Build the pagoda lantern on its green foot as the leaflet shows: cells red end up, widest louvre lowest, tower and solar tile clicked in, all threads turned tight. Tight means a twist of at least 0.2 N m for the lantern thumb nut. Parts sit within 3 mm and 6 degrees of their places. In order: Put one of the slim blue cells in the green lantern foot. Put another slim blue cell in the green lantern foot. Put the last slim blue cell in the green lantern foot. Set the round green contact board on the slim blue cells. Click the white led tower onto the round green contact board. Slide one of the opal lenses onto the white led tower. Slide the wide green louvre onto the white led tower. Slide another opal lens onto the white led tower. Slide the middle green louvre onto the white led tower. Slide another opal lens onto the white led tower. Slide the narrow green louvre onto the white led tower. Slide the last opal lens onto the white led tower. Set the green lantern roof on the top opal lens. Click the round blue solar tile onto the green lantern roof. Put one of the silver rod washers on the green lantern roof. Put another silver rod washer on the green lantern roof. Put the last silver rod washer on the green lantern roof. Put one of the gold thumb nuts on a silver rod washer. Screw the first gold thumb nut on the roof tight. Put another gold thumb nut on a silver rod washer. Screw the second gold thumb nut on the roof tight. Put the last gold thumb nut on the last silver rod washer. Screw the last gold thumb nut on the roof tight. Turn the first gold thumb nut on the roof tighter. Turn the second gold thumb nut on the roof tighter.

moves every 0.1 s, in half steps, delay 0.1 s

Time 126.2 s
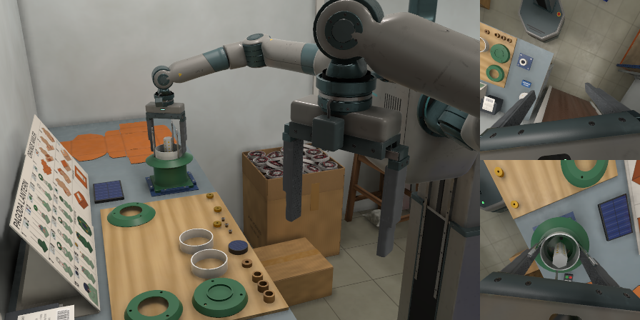C522 R432662668500600500402500521104e515575678 L528588394500600500574500433128e605552373

R504496499
hold
hold
hold
R502480500
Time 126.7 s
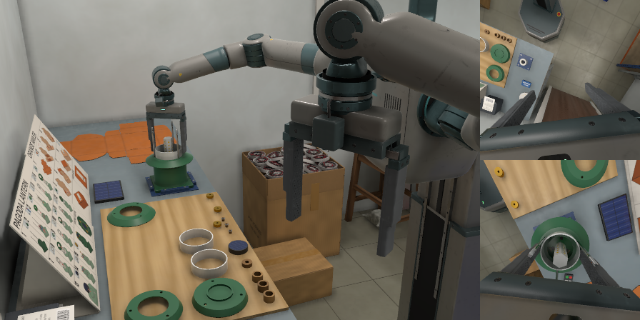C522 R433662668500600500402500522104e516575678 L528588394500600500574500433128e605552373

R502458500
R502422500
R502390500
R502370498e506458501
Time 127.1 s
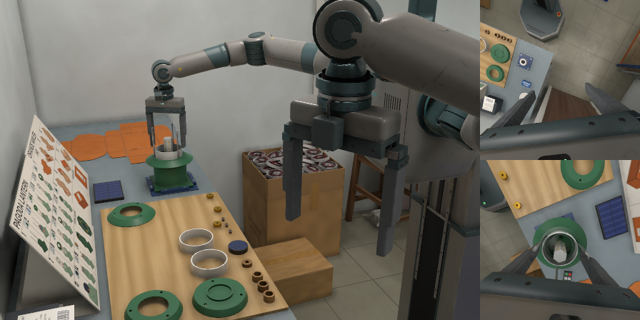C522 R433655668500600500402500521104e516574679 L528588394500600500574500433128e605552373

R501364492
R493386471
R483416444
R469454412
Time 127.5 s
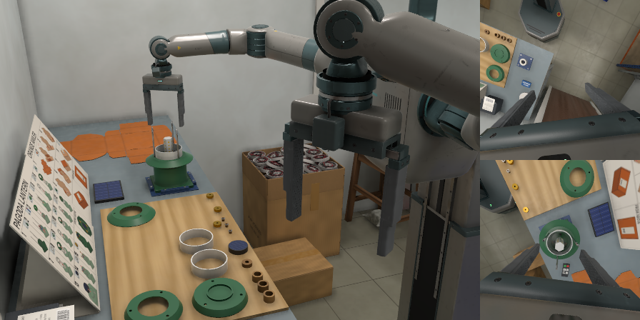C522 R432635666500600500402500522104e517567679 L528588394500600500574500433128e605552373

R459480385
R454502370
R454514366
R457536373e430502428
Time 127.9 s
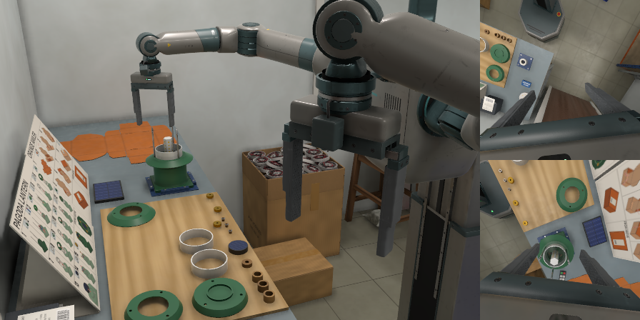C522 R424632646500600500402500522104e506565670 L528588394500600500574500433128e605552373

R463560386e438512433
R468586402e441524435
R472604413498500502460
R473614419498500502460
